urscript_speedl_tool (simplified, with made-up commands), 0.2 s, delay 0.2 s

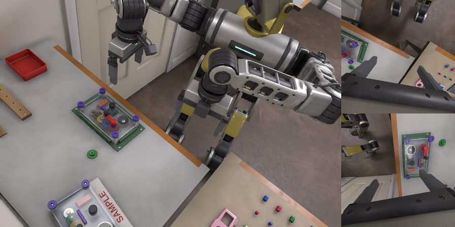R -28 573 590, 0 100 0, -52 0 -86, 110. L 182 580 427, 0 100 0, 91 0 -42, 110. Base. Camera 737, 15 78 60, 98 -18 0

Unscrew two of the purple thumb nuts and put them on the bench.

right: speedl(in_tool([-0.001, 0.000, 0.002, 0.00, 0.00, 0.00]), a=5)
right: rq_move(0)
left: speedl(in_tool([0.000, 0.000, 0.000, 0.00, 0.00, 0.00]), a=5)
left: rq_move(0)
set_base([0.167, -0.011, -0.56])
